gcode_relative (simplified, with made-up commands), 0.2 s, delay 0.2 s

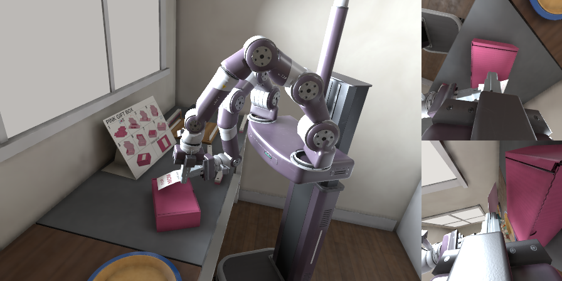R 438 -27 940, 96 26 -9, -10 -1 -100, 0. L 462 68 987, 13 -7 -99, 99 -2 13, 0. Base. Camera 618 855 1529, -27 -86 -44, -96 27 7

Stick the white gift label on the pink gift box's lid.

T1 G91 G1 X0.0 Y-0.5 Z0.0 A0.0 B0.0 C0.0 S0.0
T2 G91 G1 X0.0 Y-0.5 Z0.1
M100 (base) -0.1 -0.3 0.0
